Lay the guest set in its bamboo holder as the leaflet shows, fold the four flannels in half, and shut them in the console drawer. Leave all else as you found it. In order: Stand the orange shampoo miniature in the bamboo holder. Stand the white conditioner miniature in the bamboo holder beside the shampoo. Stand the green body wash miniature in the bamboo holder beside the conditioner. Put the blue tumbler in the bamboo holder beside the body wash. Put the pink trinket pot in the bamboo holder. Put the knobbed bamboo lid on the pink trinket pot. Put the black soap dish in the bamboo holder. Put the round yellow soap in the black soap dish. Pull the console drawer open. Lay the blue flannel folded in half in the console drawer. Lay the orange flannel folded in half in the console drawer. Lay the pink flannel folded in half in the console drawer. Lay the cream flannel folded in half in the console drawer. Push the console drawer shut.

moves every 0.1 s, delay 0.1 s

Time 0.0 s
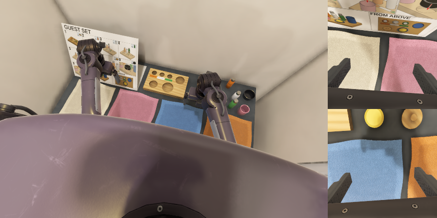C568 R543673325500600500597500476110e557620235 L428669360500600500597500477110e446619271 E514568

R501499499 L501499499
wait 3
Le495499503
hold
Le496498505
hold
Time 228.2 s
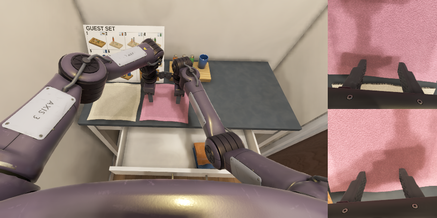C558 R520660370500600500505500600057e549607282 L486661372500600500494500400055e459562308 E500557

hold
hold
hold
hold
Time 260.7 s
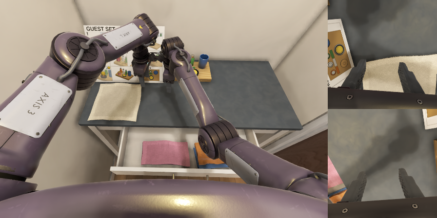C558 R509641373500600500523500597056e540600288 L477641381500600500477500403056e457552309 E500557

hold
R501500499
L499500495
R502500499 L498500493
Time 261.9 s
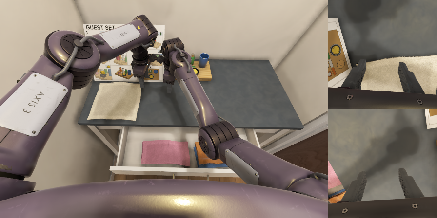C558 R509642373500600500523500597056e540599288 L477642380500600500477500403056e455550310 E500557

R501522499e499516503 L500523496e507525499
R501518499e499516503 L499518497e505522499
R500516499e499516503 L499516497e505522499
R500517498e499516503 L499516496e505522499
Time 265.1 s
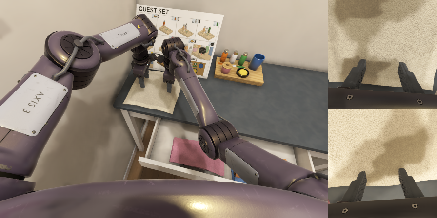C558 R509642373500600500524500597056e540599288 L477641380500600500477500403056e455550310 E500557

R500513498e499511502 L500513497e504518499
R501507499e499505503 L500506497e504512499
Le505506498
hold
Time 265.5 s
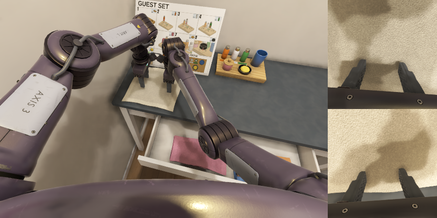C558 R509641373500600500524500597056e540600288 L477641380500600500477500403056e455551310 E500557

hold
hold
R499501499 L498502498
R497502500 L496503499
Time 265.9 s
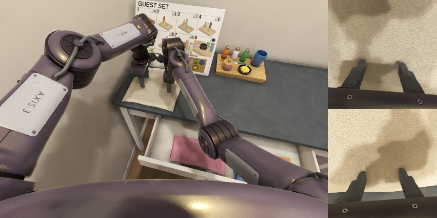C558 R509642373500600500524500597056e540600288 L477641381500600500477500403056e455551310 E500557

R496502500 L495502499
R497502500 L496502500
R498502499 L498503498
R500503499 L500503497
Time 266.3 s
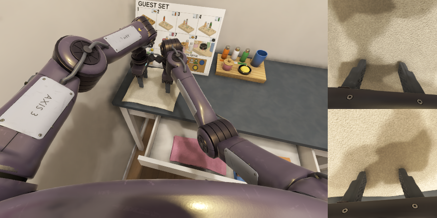C558 R508643373500600500524500597056e540599289 L475643382500600500477500403056e458553310 E500557

R501504499 L499503496
R501504498 L499503496
L499502496
hold
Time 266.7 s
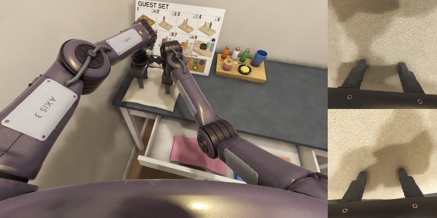C558 R508645373500600500524500597056e539599288 L475645382500600500477500403056e459555309 E500557

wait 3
R500499499 L499498496
hold
R499498499
hold
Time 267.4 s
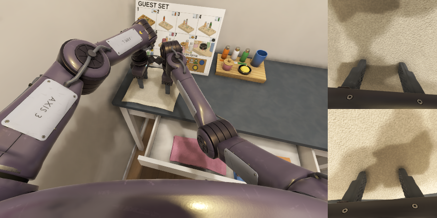C558 R508645373500600500524500597056e539599288 L475645382500600500477500403056e459555309 E500557

hold
R501499498
R501500498
R501502498 L500501496
R501503499 L500503496
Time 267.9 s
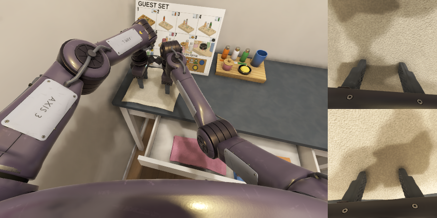C558 R507645373500600500524500597056e539599288 L475645382500600500477500403056e459555309 E500557

R501503499 L500503496
R500502499 L499503496
L499504496
R501503499
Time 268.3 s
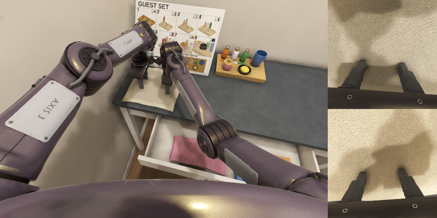C557 R507646374500600500524500597056e539599289 L475646382500600500477500403056e459556309 E500557

hold
R501503499500500500494 L500504496500500500494
hold
hold
hold
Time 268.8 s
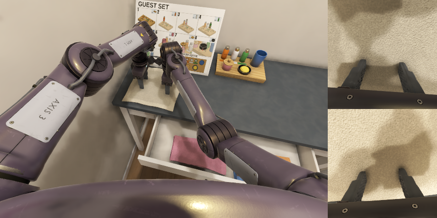C557 R507646374500600501524500597051e539599289 L475646383500600501477501403056e460556310 E500557

hold
hold
R500503499499500500493 L499503496500500500493
hold
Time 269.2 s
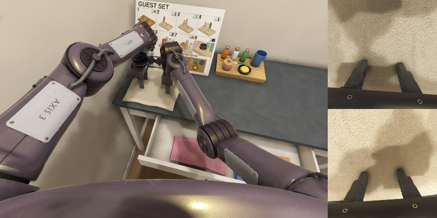C557 R507646374500600500524500597051e539599289 L475646383500600500477500403051e460556310 E500557

L500504497
hold
R501503498500500500493 L500504497500500500493
hold
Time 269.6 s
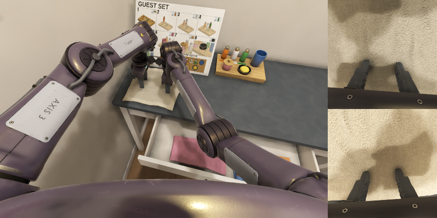C557 R507646374500600500524500597044e539599290 L475646382500600500477500403045e460556310 E500557

hold
hold
R501503498500500500494 L499504497500500500493
hold
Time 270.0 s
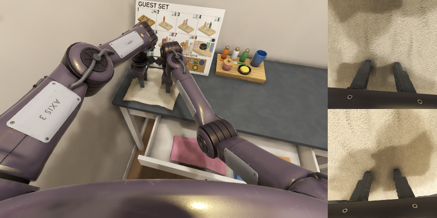C557 R507646374500600500524500597033e539599289 L475646383500600500477500403033e460556310 E500557

R501504499
hold
R501504499499500499493 L499503496500500500493
hold
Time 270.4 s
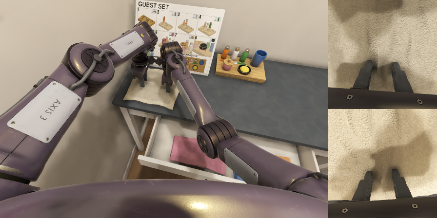C557 R507646374500600501524500597027e539599289 L475646383500600500477500403028e460557310 E500557

L499504497
hold
R501504498500500500493 L499504497500500500493
R501503498
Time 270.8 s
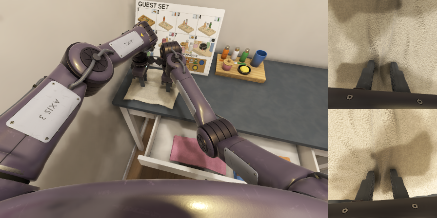C557 R507646374500600500524500597021e539599290 L475646383500600500477500403021e460556310 E500557

hold
hold
R501504498499500500492 L499504497500500500492
hold
hold
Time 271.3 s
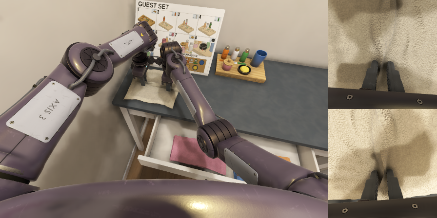C557 R507646374500600500524500597014e539599289 L475646383500600501477501403014e460556310 E500557

hold
R500504498500500500493 L499504495499500500493
R500503498500500500493 L499504495499500500493
R501503498
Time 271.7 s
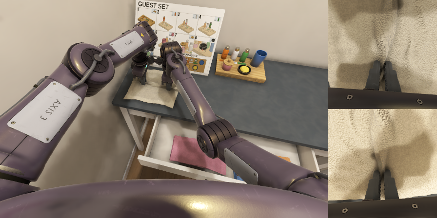C557 R507646374500600500524500597006e539599289 L475646383500600500477500403008e460557309 E500557

hold
hold
hold
R501504498
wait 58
R500499498 L499501494
R500494498 L499496493
R500490498 L498492493
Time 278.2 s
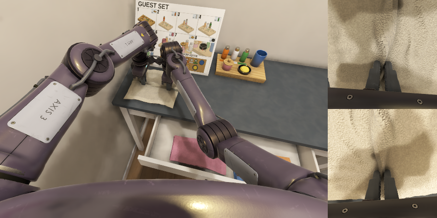C557 R507645374500600500524500597006e539599289 L475645383500600500477500403007e460556309 E500557

R501488497 L498489493500500500500
R501487497 L499488493
R500489498 L499489494
R500493498 L499493496
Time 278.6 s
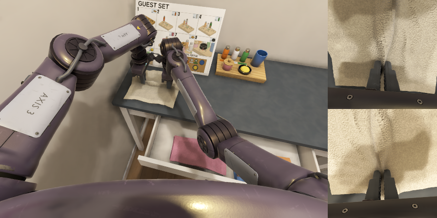C558 R507641373500600500524500597005e540599289 L475641381500600500476500403006e456552310 E500557

hold
L500499496
hold
R501499499
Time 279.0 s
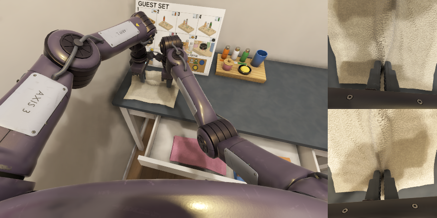C558 R507639373500600500524500597005e539599289 L475640381500600500476500403006e455550310 E500557

hold
R501495499e499492503 L499495496e505500499
R500488499e499485503 L499488496e505493499
R500480499e499479503 L500480496e505486499
R500475498e499476503 L500475496e504481499
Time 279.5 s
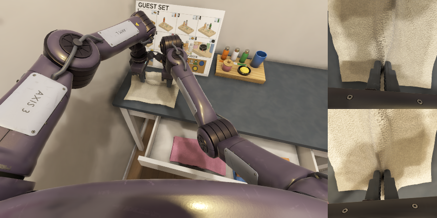C558 R507639373500600500524500597005e539599289 L475640381500600500476500403006e455550310 E500557

R501474498e499475503 L499474496e503480500
R501476498e499475503 L499476496e504482499
R501478499e499476503 L499478496e505483499
R501480499e499476503 L500480496e505484499
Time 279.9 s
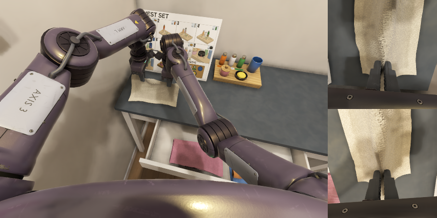C558 R507638373500600500524500597005e540599289 L475638381500600500476500403006e455549310 E500557

R500480499e499477503 L500480496e505484499
R500481499e499478502 L499481496e505485499
R500483498e499478502 L499483496e506487499
R501489498e499481502 L499489496e507492499
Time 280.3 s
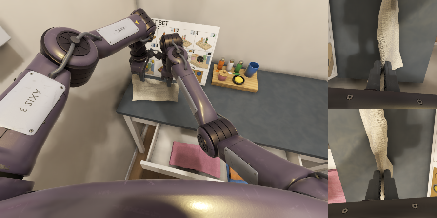C558 R507638373500600500524500597005e539599289 L475638381500600500476500403006e455549310 E500557

hold
hold
hold
R500498499
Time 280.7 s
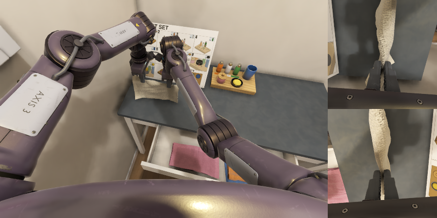C558 R507640373500600500524500597005e540599289 L475640381500600500476500403006e455551310 E500557

hold
hold
hold
hold
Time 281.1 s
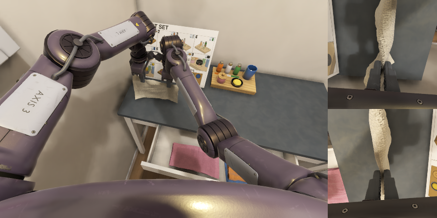C558 R507639373500600500524500597005e540599289 L475640381500600500476500403006e455550310 E500557

hold
hold
hold
hold
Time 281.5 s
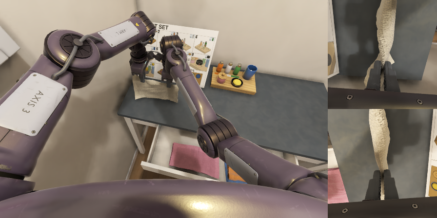C558 R507639373500600500524500597005e539599289 L475640381500600500476500403006e455550310 E500557

hold
hold
hold
hold
